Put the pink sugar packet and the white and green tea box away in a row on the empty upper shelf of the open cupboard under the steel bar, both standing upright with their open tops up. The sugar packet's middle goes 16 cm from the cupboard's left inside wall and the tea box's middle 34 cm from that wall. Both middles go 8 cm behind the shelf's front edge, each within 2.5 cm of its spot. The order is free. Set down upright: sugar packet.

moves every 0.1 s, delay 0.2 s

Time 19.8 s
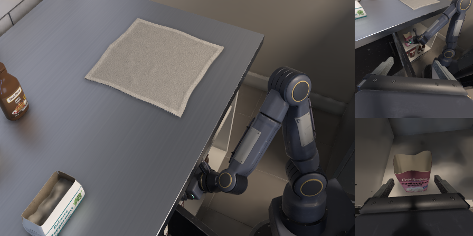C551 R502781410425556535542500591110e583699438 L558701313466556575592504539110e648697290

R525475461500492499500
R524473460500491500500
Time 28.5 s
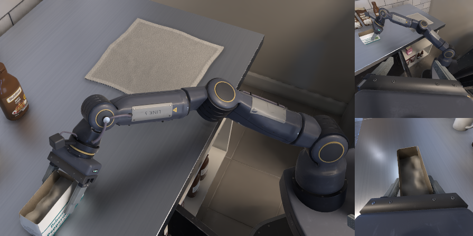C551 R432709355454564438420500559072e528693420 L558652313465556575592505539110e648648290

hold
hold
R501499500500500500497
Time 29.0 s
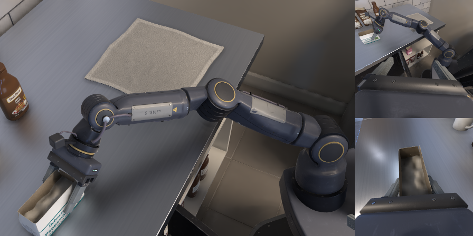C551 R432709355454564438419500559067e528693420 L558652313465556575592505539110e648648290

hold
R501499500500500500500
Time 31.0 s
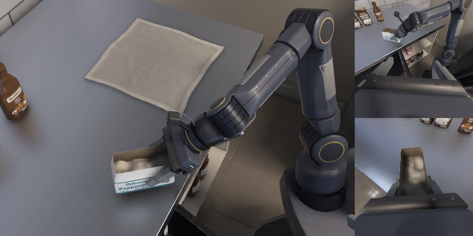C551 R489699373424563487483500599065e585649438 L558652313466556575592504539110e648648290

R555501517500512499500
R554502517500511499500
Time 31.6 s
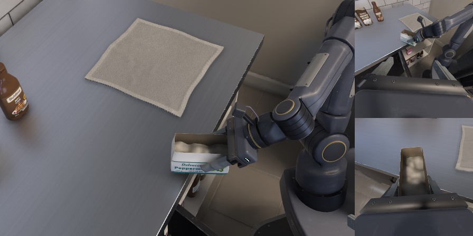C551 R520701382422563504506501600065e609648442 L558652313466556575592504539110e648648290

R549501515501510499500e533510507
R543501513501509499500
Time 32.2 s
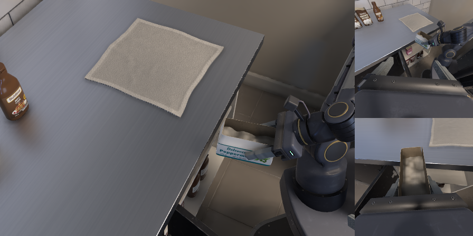C551 R548702392425564520527501596065e631654447 L558652313466556575592505539110e648648290

R502499500
hold
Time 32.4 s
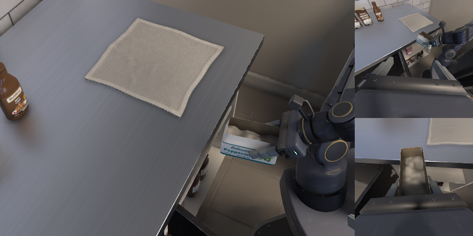C551 R550702392426564521528501596065e632654447 L558652313465556575592505539110e648648290

hold
hold
hold
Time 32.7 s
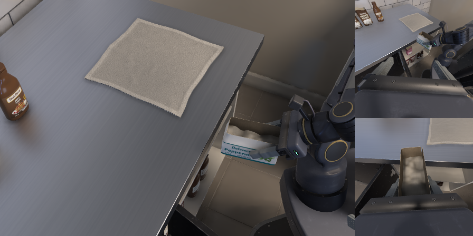C551 R550702392426564521527501596065e632654447 L558652313465556575592505539110e648648290

R500500499
hold
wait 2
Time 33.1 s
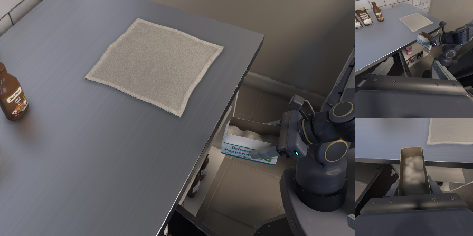C551 R550702392426564521527501596065e631654447 L558652313465556575592505539110e648648290

R500500500 L500501501
R500503500e499504499 L500504501e500505500
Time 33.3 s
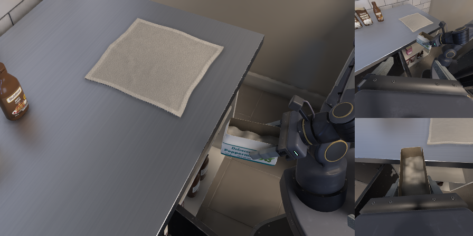C551 R550702392426564521527501596065e631654447 L558652313465556575592505539110e648648290

R500508500e499509499 L501508500e500510500
R501513501e500515500 L501513500e500515500
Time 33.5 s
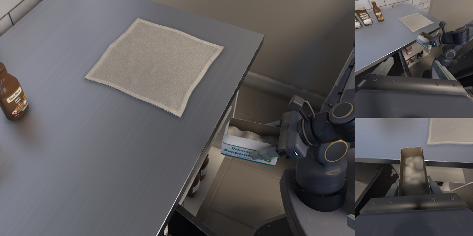C551 R550703391426564521527501596065e631655447 L558653313465556575592505539110e648648290

R501518501e500518500 L501518500e500519500
R500522501e500520499 L500522501e501521500
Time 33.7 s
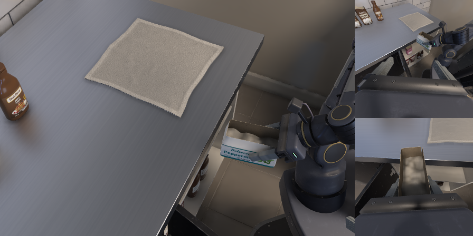C551 R550706391426564521527501596065e631658447 L558655313465556575592505539110e648651290

R500525500e499520498 L500525500e502521500
R501524500e499520499 L500524500e502521500
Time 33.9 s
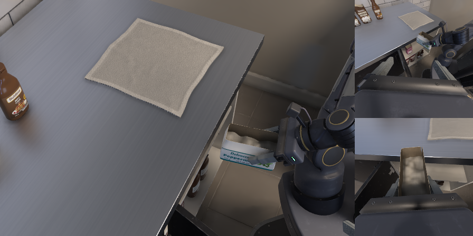C551 R550711392426564521527501596065e631662447 L558660313465556575592505539110e648656290

R501522500e499521499 L501522500e501521500
R500520500e500521499 L501520501e500521500
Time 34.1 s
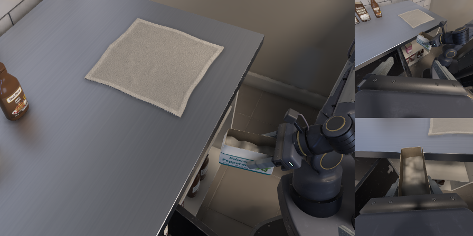C551 R550716392426564521528500596065e631666447 L558666313465556575592505539110e649660289

R500520500e500521499 L501521500e500521500
R501519500e500521500 L500519501e499521500
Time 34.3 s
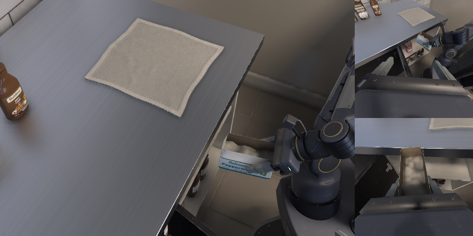C551 R550721392426564521527501596065e631670447 L558670313465556575592505539110e649664289

R501519500e500521500 L500520501e500521500
R500519501e500521500 L500520501e500521500
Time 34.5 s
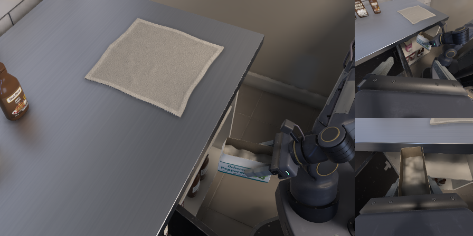C551 R550725391426564521527500596065e631675447 L558674313465556575592505539110e649669289

R500520501e500521500 L501521500e500521500
R500520500e500521499 L501520500e500521500
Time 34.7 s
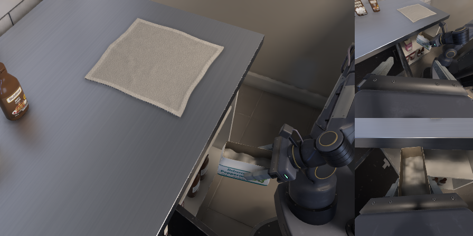C551 R550729392426564521527501596065e631679447 L558679313465556575592505539110e649673289

R501520500e500521499 L500519500e499521500
R501520500e500521500 L500520500e500521500
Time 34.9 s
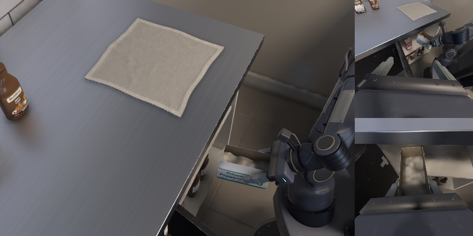C551 R550734392426564521527501596065e631684447 L558683313466556575592505539110e649678289

R500519501e500521500 L500520501e500521500
R500520500e500521499 L501521500e500521500
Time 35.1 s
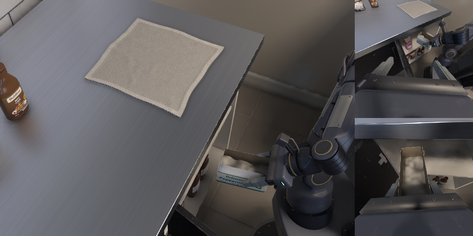C551 R550738391426564521527501596065e631688447 L558688313465556575592505539110e649682289

R500519500e500521499 L500519500e499521500
R501520500e500521500 L500520500e500521500
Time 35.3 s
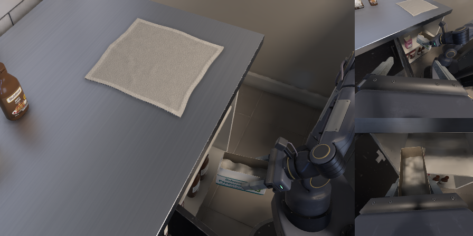C551 R550743392426564521527501596065e631693447 L558692313465556575592505539110e649686289

R501521501e499521500 L501521501e500521500
R501520500e500520500 L501520501e501520500
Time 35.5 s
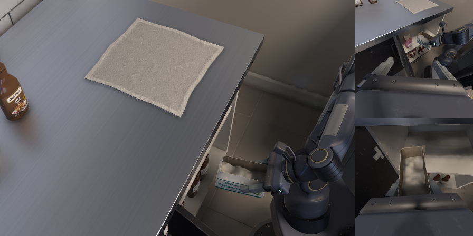C551 R550747391426564521527501596065e631697447 L558696313465556575592505539110e649691289

R500518500e500520499 L500519500e500520500
R500519500e500520499 L500520500e500520500
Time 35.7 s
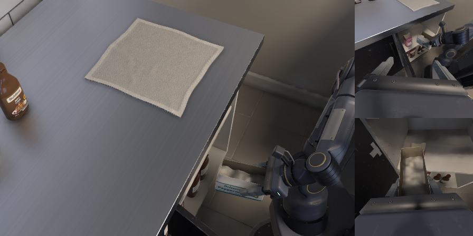C551 R550752391426564521527500596065e631701447 L558701313465556575592505539110e649695289

R500520501e500520500 L500520500e500521500
R500519501e500520500 L501519501e500520500
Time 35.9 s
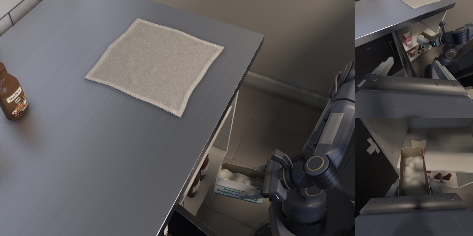C551 R550756391426564521527501596065e631706447 L558705313465556575592505539110e649700289

R500518500e500520500 L501518501e499520501
R501515500e501521500 L500515500e498521501
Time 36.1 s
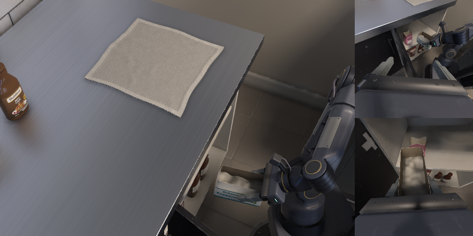C551 R550760392426564521527501596065e631710447 L558709313466556575592505539110e649704289

R501510500e501517500 L500510500e497516500
R500505500e500509500 L501505501e498509500
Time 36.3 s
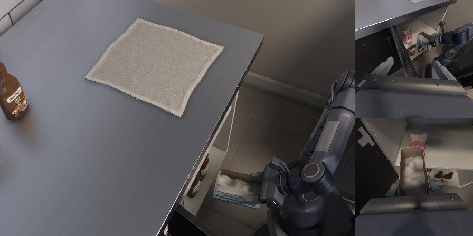C551 R550763391426564521527501596065e631714447 L558713313465556575592505539110e648708290

hold
hold
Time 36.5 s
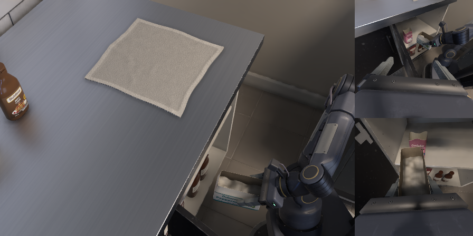C551 R550765391426564521527501596065e631717447 L558714313466556575592505539110e648710290

R501500501 L500501500
hold
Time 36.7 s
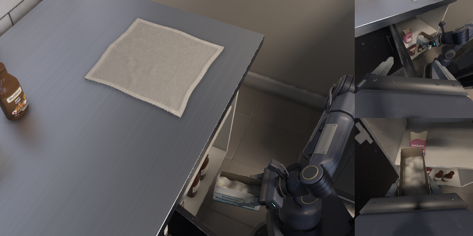C551 R549765391426564521527501596065e631717447 L558714313466556575592505539110e648710290

hold
R503503507500503501500
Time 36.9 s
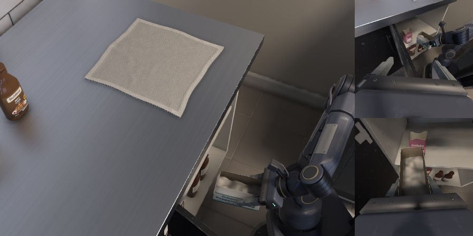C551 R550765392426564521527501596065e631717447 L558714313465556575592505539110e648710290

R505506517501505501500
R501511531501507500500
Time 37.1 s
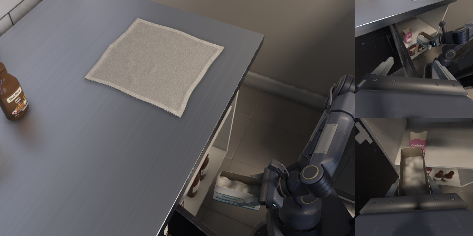C551 R550765393426564522529501596065e632717447 L558714313465556575592505539110e648710290

R494516542500508500500
R485519548500507500500
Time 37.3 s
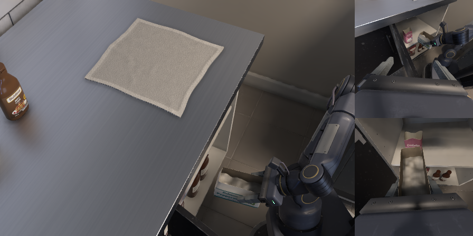C551 R550767398427564526533500594065e636719448 L558714313465556575592505539110e648710290

R479519548500506500500
R473519548500504500500
